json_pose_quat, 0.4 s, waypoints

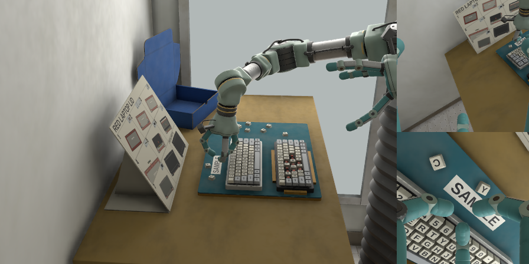R 569 -379 51, 14 -4 -99, -30 -95 -1, 25, tips 0 -21 133, 18 10 133, -18 10 133. L 484 41 402, 68 -63 -37, -67 -74 5, 142, tips 0 82 147, 71 -41 147, -71 -41 147. Camera 1205 839 802, -38 -82 -43, -90 43 -2
{"right": {"position": [0.569, -0.379, 0.051], "rotation": [0.007, 0.986, -0.152, 0.072], "gripper": 0.025, "thumb": [0.000, -0.021, 0.133], "index": [0.018, 0.010, 0.133], "middle": [-0.018, 0.010, 0.133]}, "left": {"position": [0.484, 0.041, 0.402], "rotation": [0.220, 0.778, -0.283, 0.517], "gripper": 0.142, "thumb": [0.000, 0.082, 0.147], "index": [0.071, -0.041, 0.147], "middle": [-0.071, -0.041, 0.147]}}

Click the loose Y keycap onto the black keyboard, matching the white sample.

{"right": {"position": [0.593, -0.409, 0.023], "rotation": [-0.003, 0.991, -0.135, -0.001], "thumb": [0.000, -0.020, 0.132], "index": [0.017, 0.010, 0.132], "middle": [-0.018, 0.010, 0.132]}, "left": {"rotation": [0.220, 0.778, -0.282, 0.517]}}
